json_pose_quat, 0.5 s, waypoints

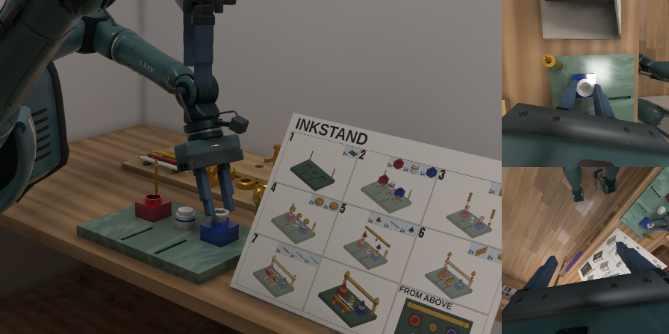R 332 -117 401, 0 0 -100, 0 100 0, 110. L 412 217 81, 16 -34 -93, -90 -44 1, 30. Base. Camera 213 -1132 613, 17 93 -32, 98 -17 3
{"right": {"position": [0.332, -0.117, 0.401], "rotation": [0.000, 0.000, -1.000, 0.000], "gripper": 0.110}, "left": {"position": [0.412, 0.217, 0.081], "rotation": [0.104, 0.833, -0.519, 0.161], "gripper": 0.030}, "base": [0.000, 0.000, 0.000]}

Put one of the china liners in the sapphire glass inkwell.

{"left": {"position": [0.412, 0.217, 0.074], "gripper": 0.001}}
